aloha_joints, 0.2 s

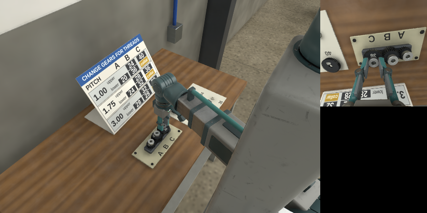R joints -73 90 48 48 0 -90 167, 215 530 80, 0 0 -100, -100 8 0, 25. Torso joints 680. Camera -281 200 833, 56 39 -73, 58 -82 1
[-1.268, 1.566, 0.048, 0.048, 0.003, -1.565, 2.919, 0.26, 0.680]

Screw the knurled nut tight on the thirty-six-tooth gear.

[-1.268, 1.566, 0.048, 0.048, 0.004, -1.565, 2.929, 0.15, 0.680]
